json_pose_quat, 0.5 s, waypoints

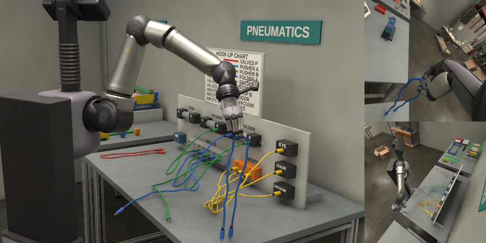R 91 -582 1184, 4 -21 -98, -90 -44 5, 0, tips 14 31 91, 16 44 93, 6 38 52, -8 36 46. Base. Camera -939 -1006 1488, 84 49 -23, 51 -86 1
{"arm": {"position": [0.091, -0.582, 1.184], "rotation": [0.078, 0.845, -0.524, 0.073], "gripper": 0.000, "thumb": [0.014, 0.031, 0.091], "index": [0.016, 0.044, 0.093], "middle": [0.006, 0.038, 0.052], "ring": [-0.008, 0.036, 0.046]}, "base": [0.000, 0.000, 0.000]}

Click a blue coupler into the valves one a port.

{"arm": {"position": [0.113, -0.569, 1.252], "rotation": [0.041, 0.820, -0.564, 0.093], "thumb": [0.017, 0.047, 0.081], "index": [0.019, 0.029, 0.081], "middle": [0.005, 0.038, 0.051], "ring": [-0.008, 0.037, 0.045]}}
